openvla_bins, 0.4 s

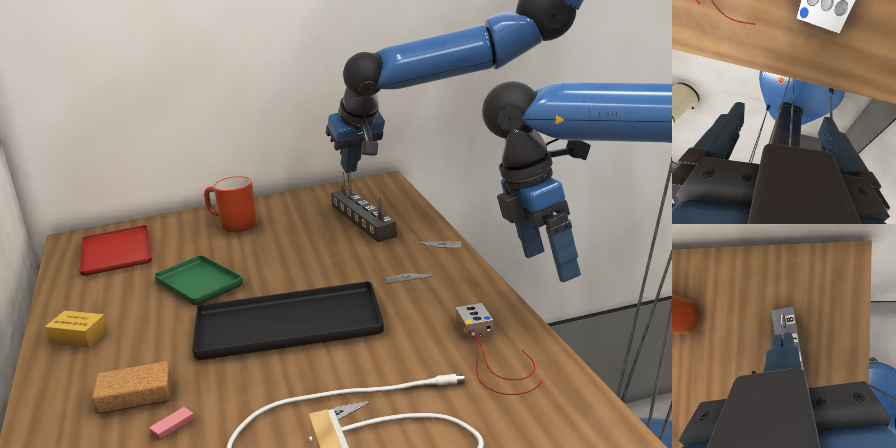R 25 -116 1563, -11 62 77, 91 -25 33, 1. L 301 48 1146, 32 89 34, -23 -27 93, 94. Base. Camera 628, -11 -91 -40

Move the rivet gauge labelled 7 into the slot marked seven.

128 132 129 128 128 128 0 128 128 128 128 128 128 255 128 128 128
